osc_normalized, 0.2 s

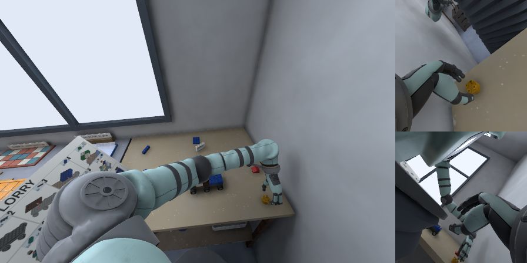R 198 -103 156, 29 82 -50, 17 47 87, 35, tips 13 16 104, 18 63 106, 4 64 105. L 480 20 46, 0 1 -100, 58 82 1, 41, tips 13 -12 104, 20 -66 105, 5 -66 106. Base. Head 40 35. Camera 104 56 623, 58 53 -63, 64 -77 -6

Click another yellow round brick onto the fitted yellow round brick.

[0.000, 0.000, 0.000, 0.000, 0.000, 0.000, 0.13, 0.000, 0.000, 0.000, 0.000, 0.000, 0.000, 0.000, 0.000, 0.000, -0.011, 0.006, -0.041, 0.000, 0.000, 0.000, -0.02, 0.000, 0.000, 0.000, 0.000, 0.000, 0.000, 0.000, 0.000, 0.000, 0.000, 0.000, 0.000, 0.000, 0.000]
